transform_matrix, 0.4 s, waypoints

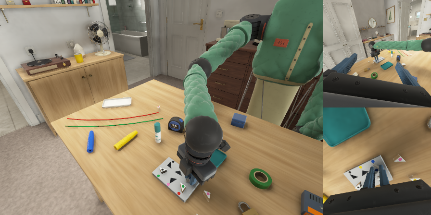R 1030 -76 32, -3 -10 -99, 31 94 -10, 13. L 640 202 318, 76 -65 -7, -62 -69 -37, 110. Camera 1304 54 498, -63 -55 -55, -65 76 -3
right matrix: -0.950 0.311 -0.032 1.030 0.313 0.945 -0.096 -0.076 0.000 -0.101 -0.995 0.032; gripper: 0.013
left matrix: -0.189 -0.621 0.760 0.640 -0.327 -0.691 -0.645 0.202 0.926 -0.370 -0.072 0.318; gripper: 0.110

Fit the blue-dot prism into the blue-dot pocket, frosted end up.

right matrix: -0.950 0.313 -0.002 1.029 0.313 0.950 -0.007 -0.079 0.000 -0.008 -1.000 0.027; gripper: 0.000
left matrix: -0.190 -0.621 0.761 0.639 -0.327 -0.691 -0.645 0.202 0.926 -0.372 -0.072 0.318
